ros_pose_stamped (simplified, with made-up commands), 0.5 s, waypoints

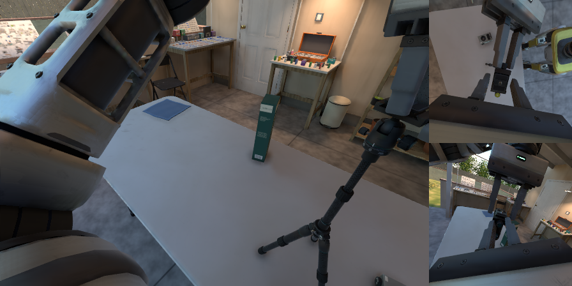R 412 -42 509, 42 91 0, 78 -36 51, 21. L 429 -5 525, -8 -19 -98, -91 42 0, 44. Base. Camera 108 53 623, 62 49 -61, 62 -79 0
right_pose: {position: {x: 0.4118, y: -0.0424, z: 0.5085}, orientation: {x: -0.473, y: -0.527, z: -0.675, w: 0.209}}
right_gripper: {position: 0.0213}
left_pose: {position: {x: 0.4285, y: -0.0054, z: 0.5249}, orientation: {x: 0.535, y: -0.839, z: 0.057, w: 0.087}}
left_gripper: {position: 0.0443}
base: {forward: 0.0000, left: 0.0000, turn_left: 0.000}

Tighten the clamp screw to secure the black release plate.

right_pose: {position: {x: 0.4119, y: -0.0425, z: 0.5083}, orientation: {x: -0.473, y: -0.527, z: -0.675, w: 0.209}}
right_gripper: {position: 0.0093}
left_pose: {position: {x: 0.4285, y: -0.0053, z: 0.5251}, orientation: {x: 0.534, y: -0.839, z: 0.058, w: 0.087}}
base: {forward: -0.0001, left: 0.0000, turn_left: 0.000}
